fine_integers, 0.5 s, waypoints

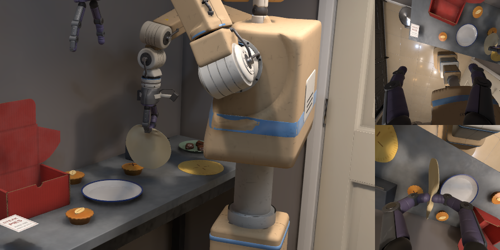R 378 -215 173, 2 0 -100, -8 100 0, 0, tips 0 -22 130, 0 -5 128. L 398 153 493, 1 0 -100, 0 -100 0, 126, tips 0 75 146, 0 -74 147. Base. Camera -261 1464 681, 28 -92 -26, -95 -30 3
37767,-21523,17270,-1258,31212,44,43,0,-2156,12957,0,-452,12773,39845,15282,49299,31407,4,159,12610,0,7453,14603,0,-7407,14654,0,0,0

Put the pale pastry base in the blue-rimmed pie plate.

45625,-16651,16525,-1518,31156,54,0,0,-1643,12699,0,-930,12479,39895,15385,49291,31399,3,153,12610,0,7453,14603,0,-7407,14654,28,11,1
